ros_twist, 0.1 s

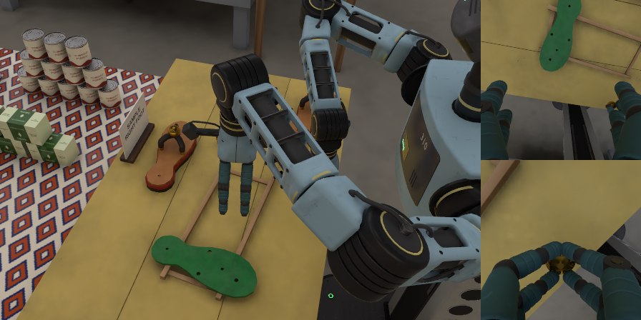R 284 -78 64, 0 0 -100, -87 -49 0, 0, tips 20 -5 127, 19 7 128, -19 10 129, -19 -10 129. L 467 128 322, 0 0 -100, 0 -100 0, 112, tips 19 66 131, 19 -66 131, -19 -66 131, -19 66 131. Base. Camera 430 671 957, 4 -68 -73, -100 -8 2

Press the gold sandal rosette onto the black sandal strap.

right_twist: {linear: {x: 0.000, y: 0.000, z: 0.000}, angular: {x: 0.00, y: 0.00, z: 0.00}}
right_gripper: {position: 0.000}
right_thumb: {thumb_x: 0.000, thumb_y: 0.000, thumb_z: 0.000}
right_index: {index_x: 0.000, index_y: 0.000, index_z: 0.000}
right_middle: {middle_x: 0.000, middle_y: 0.000, middle_z: 0.000}
right_ring: {ring_x: 0.000, ring_y: 0.000, ring_z: 0.000}
left_twist: {linear: {x: 0.000, y: 0.000, z: 0.000}, angular: {x: 0.00, y: 0.00, z: 0.00}}
left_gripper: {position: 0.112}
left_thumb: {thumb_x: 0.000, thumb_y: 0.000, thumb_z: 0.000}
left_index: {index_x: 0.000, index_y: 0.000, index_z: 0.000}
left_middle: {middle_x: 0.000, middle_y: 0.000, middle_z: 0.000}
left_ring: {ring_x: 0.000, ring_y: 0.000, ring_z: 0.000}
cmd_vel: {linear: {x: 0.000, y: 0.000}, angular: {z: 0.00}}
